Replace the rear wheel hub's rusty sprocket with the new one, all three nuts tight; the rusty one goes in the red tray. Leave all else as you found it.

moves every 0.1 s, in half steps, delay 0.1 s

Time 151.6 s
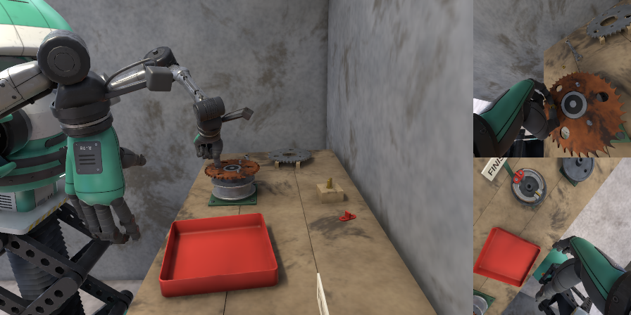C519 R460553365506567574494574433096t515488623i521606624m504606625r487607622l472604602e382535330 L480586481500600500522500402002t518466605i520442608m506455563r490458556l478458551e441511522

Li500509495r500499500
L500500502500502500500t500498499i500504498
L500500502500508500500t500501500i501500500r500501500
L500500502500526500500i501499500r500501500
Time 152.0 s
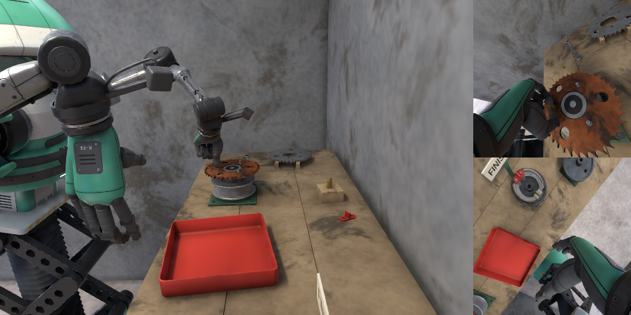C519 R460553365506567574494574433096t515488623i521606624m504606625r487607622l472604602e382535330 L480586481500600500519500402002t518466606i519442608m506455563r490457556l478458551e441511522

L500502502500548502500t500502500i500498500e489478515
L500500502500580502500t500503500i500497500
L501500504500606500500t500504500i500496500
L501500504500620500500i500495500m500500501r500500501l500500501e469476572
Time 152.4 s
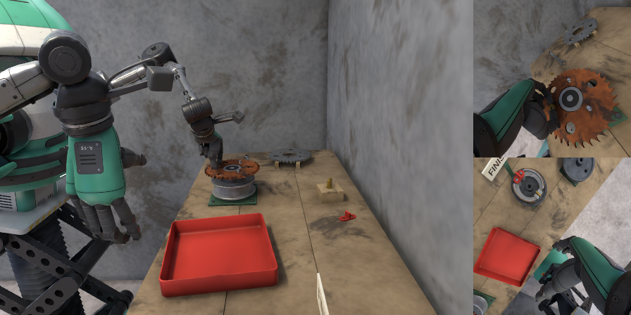C519 R460553365506567574494574433096t515488623i521606624m504606625r487607622l472604602e382535330 L481586482500600500469500405007t518469605i520439608m506455563r490458556l478458551e438507528

Re496496499 L501500504500622500500i499497500m500501505r500500503l500502504
L500500502500622500500t500500501m500501506r500501504l500501503
L502500500500622500500i499500500m500500506r500501507l501502505
L502502500500622502500i499500500m500500506l500500503e446536610
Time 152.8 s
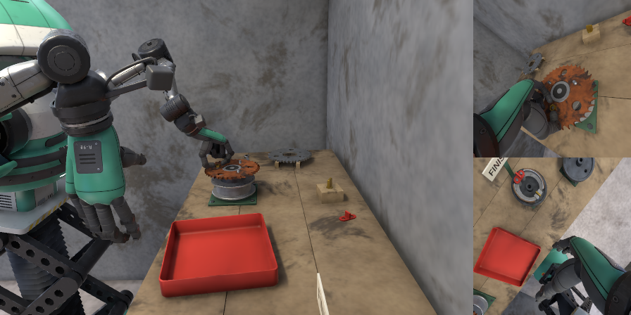C519 R460553365506567574494574433096t515488623i521606624m504606625r487607622l472604602e382534330 L481586482500600500408500461010t518471606i519436608m506456569r490459561l478460555e430505546

L502500502500620500500m500500505r500500504l500500503
L502500502498610500500r500500502l500500502
L502500502498600500500m500500502r500500502e457526555
L504500499498592500500
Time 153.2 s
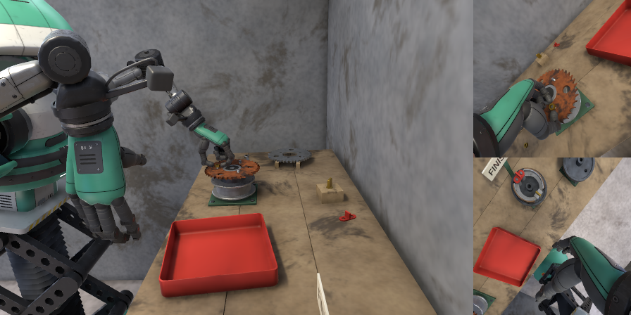C519 R460553365506567574494574433096t515488623i521606624m504606625r487607622l472604602e382534330 L481586482500600501405499530010t518471606i518436608m506456573r490459565l478460558e422511560

L504498499498586500500l501500501
L506498499496580501500e498544517
Re500498500 L504498499498580500500l501501501e507566513
L502500500498584500500e517580504
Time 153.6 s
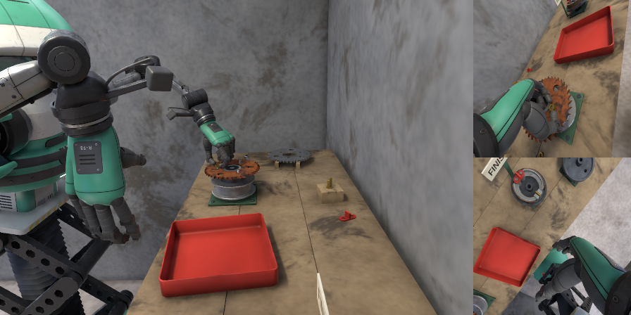C519 R460553365506567574494574433096t515488623i521606624m504606625r487607622l472604602e382535330 L482586482500600501444499583010t518471606i518436608m506456574r490459566l479460559e419520567

L502500498498588500500e526576490
L500500498500598502500
L500500498500612500500
L499498496500622500500
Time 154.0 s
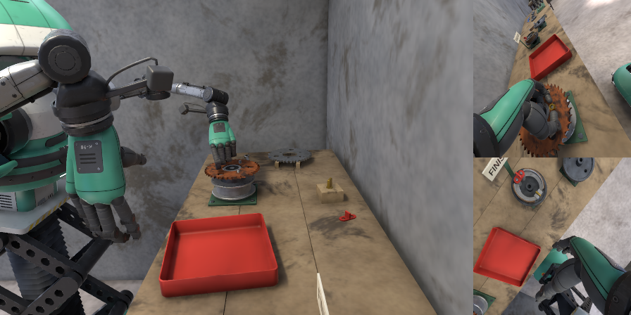C519 R460553365506567574494574433096t515488623i521606624m504606625r487607622l472604602e382534330 L482587482500600501508499600010t518471606i518436608m506456574r490459566l479461559e426532561

L499500496500624500500
L499498496500612500500e558502411
L498500498500592500500
L498498500502560500500
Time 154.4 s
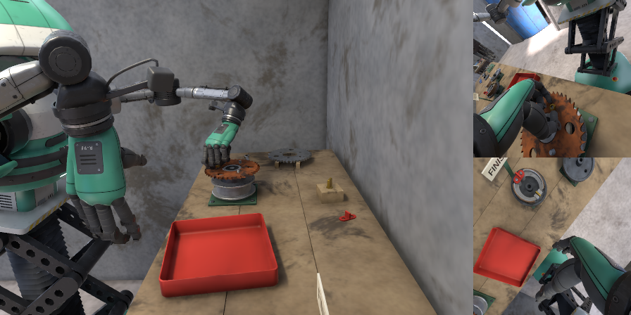C519 R460553365506567574494574433096t515488623i521606624m504606625r487607622l472604602e382534330 L482587481500600499575501566010t518471606i518436608m506456574r490459566l479461559e438534545

L498500500502528500500
L500498502502508500500
hold
hold
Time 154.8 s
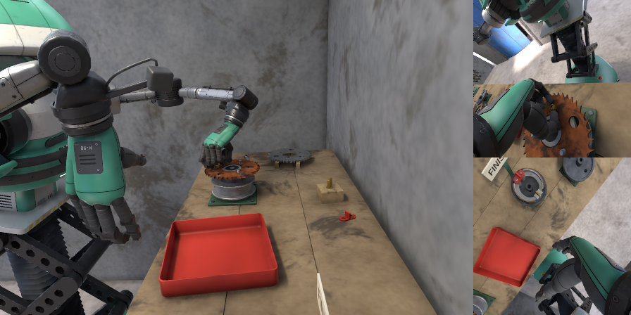C519 R460553365506567574494574433096t515488623i521606624m504606625r487607622l472604602e382534330 L481586481499600499583501556010t518471606i518436608m506456574r490459566l479461559e439534541

L500502500502490500500t499496500i500504500
L500504500502482500500t499495500i500505500
L500504502500484500500i501506500
L500502502500490498500i501506500
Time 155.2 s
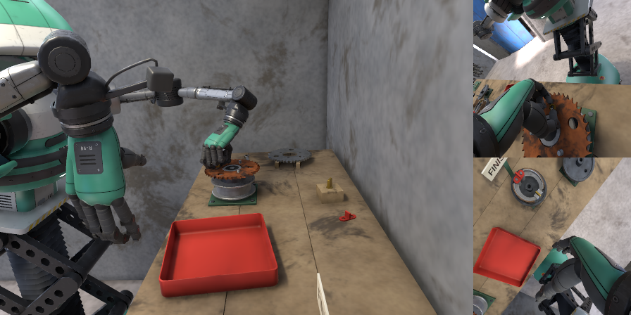C519 R460553365506567574494574433096t515488623i521606624m504606625r487607622l472604602e382534330 L481587481499600500578500563003t517467607i518440608m506456574r490459566l479461559e439534543

L500500500500490500500t500503500i500501499
L500500500500484500500t501501499i500502498m500500499r500500499
L500500502500464500500t501497498i500504497m500500497r500500497l500500498e483496533
L500500502500440500500t501495497i501506497
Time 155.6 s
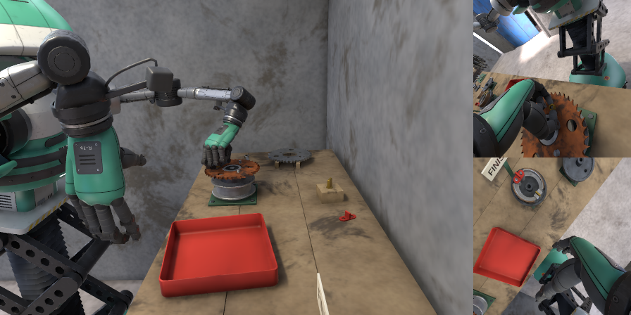C519 R460553365506567574494574433096t515488623i521606624m504606625r487607622l472604602e382534330 L482587481500600501569500573003t517467606i518442607m506456573r490459565l479461559e437534547

L501498504500412500500m500500497r500500497l501500497
L501498504498394500500t501495498i501506497m500500497r500500497e440488581
L501498504498384498500m500500497l501499497
L501500504498384498500m500500497r500500497
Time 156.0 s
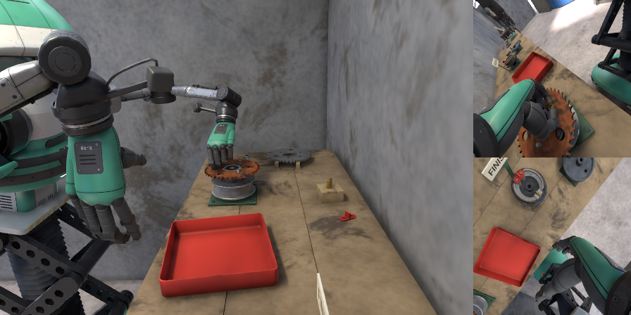C519 R460553365506567574494574433096t515488623i521606624m504606625r487607622l472604602e382535330 L482587481500600501507499600001t518466605i518442607m507456569r490460562l479461556e427532561

L498498502498392498500i501507497m500500497l500500498
L498500502498402500500m500500497r500499497l500500498e462474531
L498500500500408500500
L498500500500410500500m500500497r500499497l500499498
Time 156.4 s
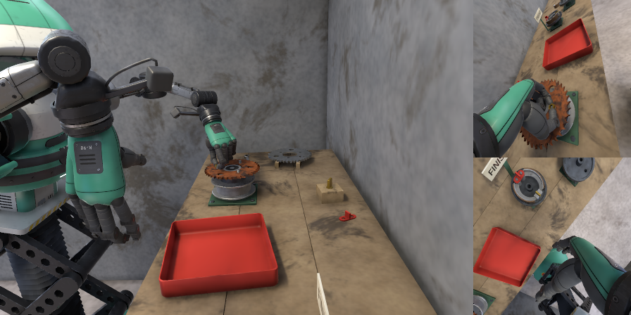C519 R460553365506567574494574433096t515488623i521606624m504606625r487607622l472604602e382534330 L482587482499600501441499581001t518466606i518443607m507456565r490459558l479460553e419528568

L496500501500410498500
L498500500500404498500
L498500500502398500500m500499499r499499499l500499499
L498500500502390500500
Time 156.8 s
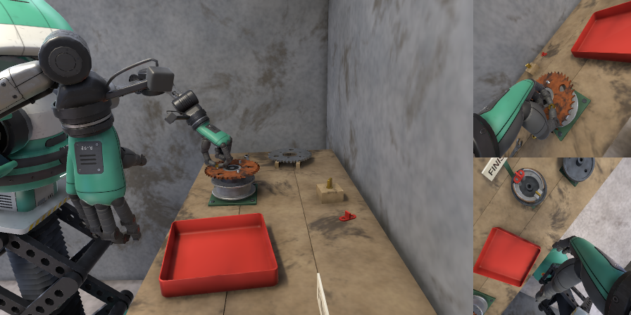C519 R460553365506567574494574433096t515488623i521606624m504606625r487607622l472604602e382534330 L482587482499600500404499528001t518466606i518443607m507456563r490458557l478459551e421526565

L496500499502386500500
L498498498502382498500e569488415
L498498498502382500500
L498498498504382499500e560494401
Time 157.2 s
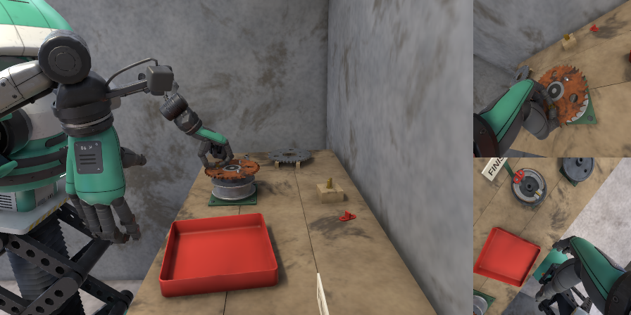C519 R460553365506567574494574433096t515488623i521606624m504606625r487607622l472604602e382535330 L481587482500600499413499450002t518466606i518443607m507455563r490458556l478459551e434525551

L497498497502382502500e549474395
L497498497502382502500e534446394
L498498498502382502500e521440401
L498498498502382502500e511440403
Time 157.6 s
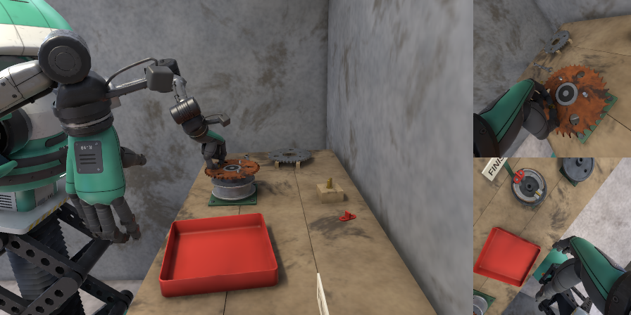C519 R460553365506567574494574433096t515488623i521606624m504606625r487607622l472604602e382534330 L481587482500600499477499403002t518466606i518443608m507455563r490458556l478459551e441517531

Re500500500 L500498498502382500500e503452411
L498498498502392500500e494444409
L498500500500410502500e477426395
L502496500498444500500e473436416
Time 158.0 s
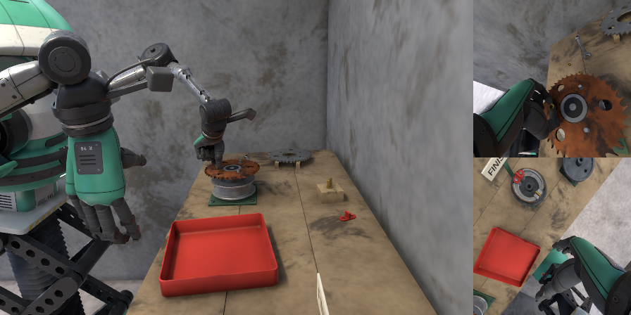C519 R460553365506567574494574433096t515488623i521606624m504606625r487607622l472604602e382534330 L480587481500600501542501409002t518466606i519443607m507455563r490458556l478459551e441509518

L502496502500482498500
L500498502
L500498502500506500500
hold
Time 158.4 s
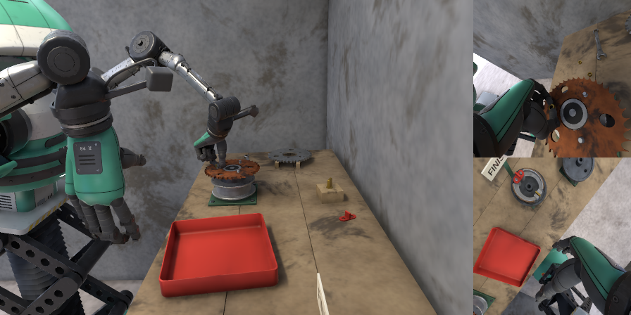C519 R460553365506567574494574433096t515488623i521606624m504606625r487607622l472604602e382534330 L480587481500600500555500416002t518466606i518443608m507455563r490458556l478459551e437500507

hold
hold
Le505508511
L500498500
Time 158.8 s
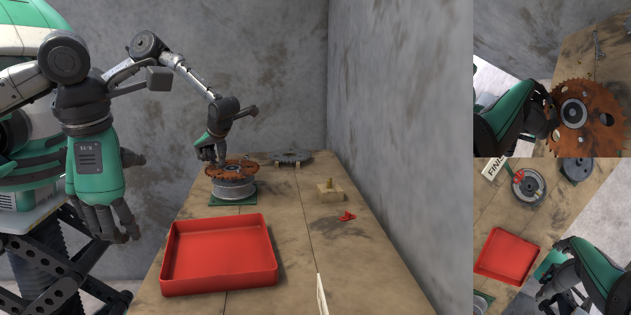C519 R460553365506567574494574433096t515488623i521606624m504606625r487607622l472604602e382534330 L480586481500600500554500416002t518466606i518443608m507455563r490458556l478459551e438501508

L500496502
L500494500
L498494500
L498494498
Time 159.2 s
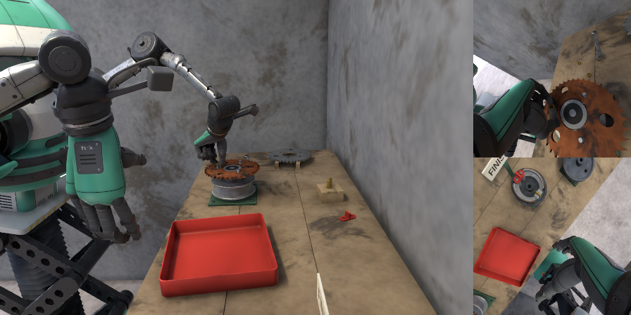C519 R460553365506567574494574433096t515488623i521606624m504606625r487607622l472604602e382534330 L480586481500600500554500416002t518466606i518443608m507455563r490458556l478459551e438501509

L498494500
L500496500
hold
L500498500
hold
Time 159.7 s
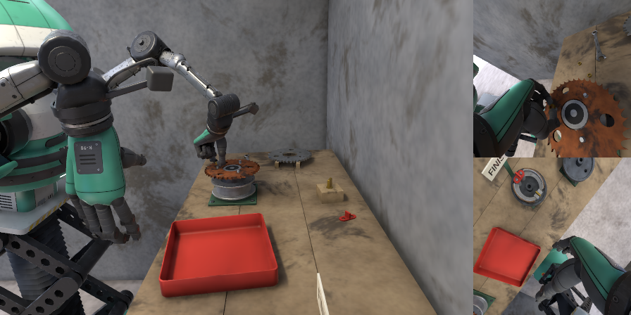C519 R460553365506567574494574433096t515488623i521606624m504606625r487607622l472604602e382534330 L480585481500600500554500416002t518466606i518443608m507455563r490458556l478459551e438500509

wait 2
L499486504500502500500e501502516
L501476512500510500500e501502533
L505478534500538502500e498500556
L511490557500568502500
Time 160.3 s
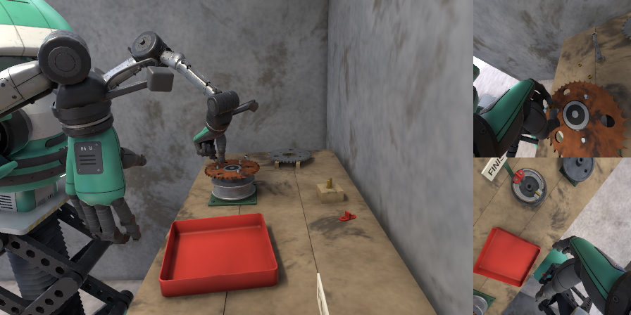C519 R460553365506567574494574433096t515488623i521606624m504606625r487607622l472604602e382534330 L481582483500600500550500413002t518466606i518443608m507455563r490458556l478459551e438501515

L515496577500592500500
L515498587500604500500e462482615
L514500591500610502500e458522653
L516502591500612500500e447564676
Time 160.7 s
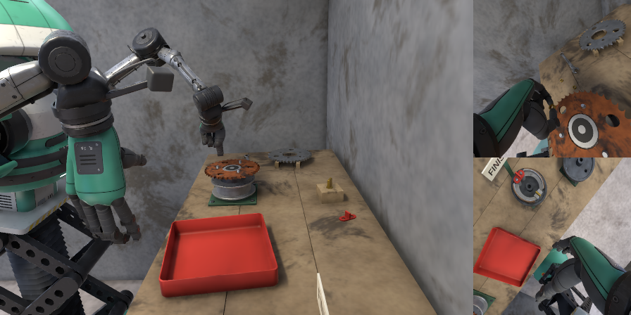C519 R460553365506567574494574433096t515488623i521606624m504606625r487607622l472604602e382534330 L483581496500600500496500400002t518466606i518443608m507455563r490458556l478459551e433497529

L517504588500610500500e427592678
L517506586500610498500e402594659
L515516577500610498500t499496498r500499499e390594631
L512530563500610498500e389588600
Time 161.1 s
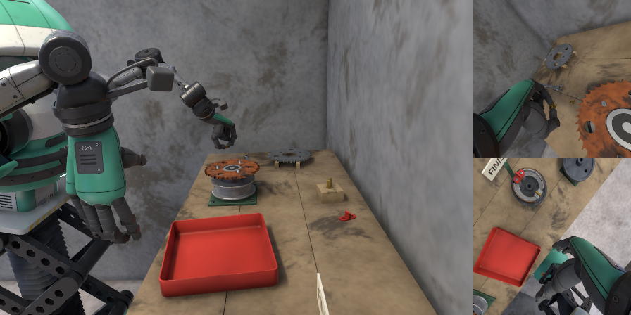C519 R460553365506567574494574433096t515488623i521606624m504606625r487607622l472604602e382534330 L487582516499600500421499438002t518466606i518443608m507455563r490458556l478459551e414517570

L509564549500604498500e407580570
L510590537500594498500e431566540
L507600521498578498500
L504590509498562498500
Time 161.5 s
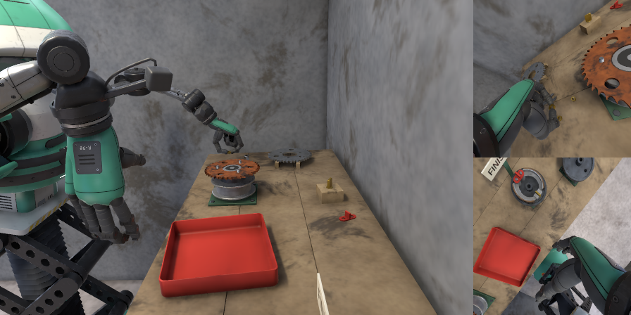C519 R460553365506567574494574433096t515488623i521606624m504606625r487607622l472604602e382535330 L489595525499600501400499503002t517466606i518443608m507455563r490457556l478458551e400530579

L500570502498544498500
L500550500500530500500
L502526500500516500500
hold
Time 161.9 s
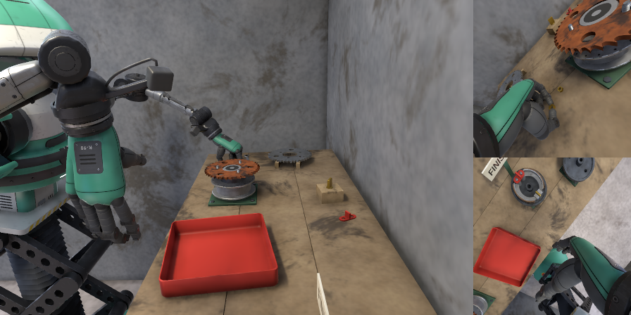C519 R460553365506567574494574433096t515488623i521606624m504606625r487607622l472604602e382535330 L489608526500600501405499532002t517466606i518443608m507455563r490457556l478458551e401532579

hold
hold
L498502500
L498506500
L500508500
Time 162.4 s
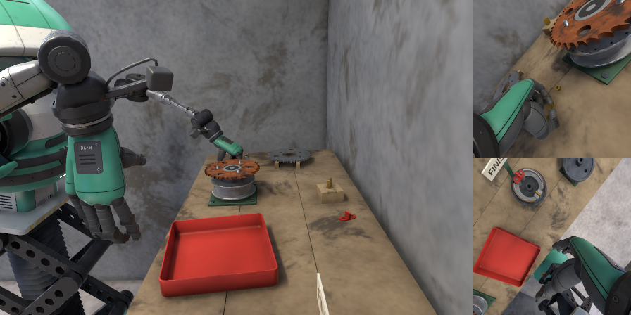C519 R460553365506567574494574433096t515488623i521606624m504606625r487607622l472604602e382535330 L489609526500600500406500533002t517466606i518443608m507455563r490457556l478458551e401532579

L500508500
L500508500
L500510500
L500498500
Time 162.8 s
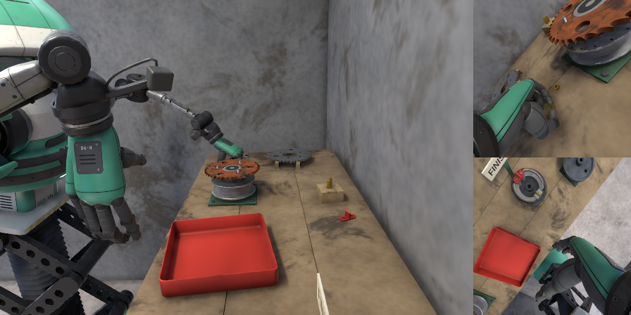C519 R460553365506567574494574433096t515488623i521606624m504606625r487607622l472604602e382535330 L489611526500600500406500533002t517466606i519443607m507455563r490457556l478458551e401532579

L498498500
hold
hold
hold
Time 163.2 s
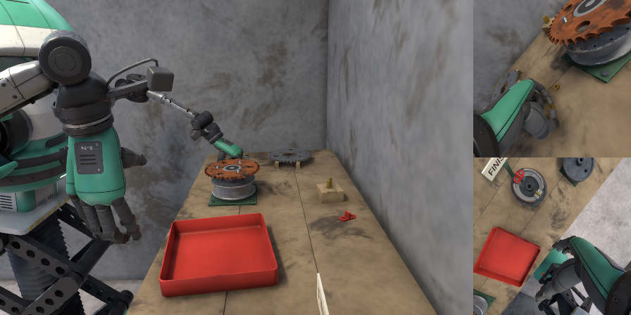C519 R460553365506567574494574433096t515488623i521606624m504606625r487607622l472604602e382535330 L489610526500600500406500533002t517466606i519443607m507455563r490457556l478458551e401532579

hold
L502498498498498500500t501497499i501505498
L502498498498496500500t500499500i500501500
Lt500501500i500499500
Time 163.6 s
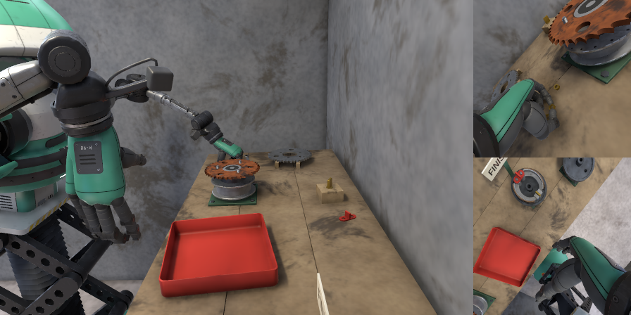C519 R460553365506567574494574433096t515488623i521606624m504606625r487607622l472604602e382535330 L489610525500600500405500532002t517466606i518443608m507455563r490457556l478458551e401532579

Lt500501499e498508500
L500498500t500502499i500498499
Lt500503500
L500494500t499506500i499493499m500501502r500501502l500501501
